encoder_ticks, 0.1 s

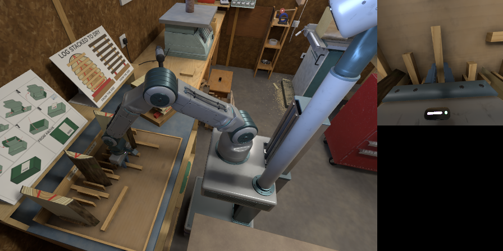R joints -24 48 -12 99 16 35 5, 569 144 25, -1 0 -100, 3 100 0, 17. Torso joints 599. Base. Camera 160 547 844, 14 -67 -73, -97 -23 2
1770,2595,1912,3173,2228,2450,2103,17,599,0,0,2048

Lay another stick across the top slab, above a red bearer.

1766,2576,1908,3176,2224,2464,2106,0,599,0,0,2048
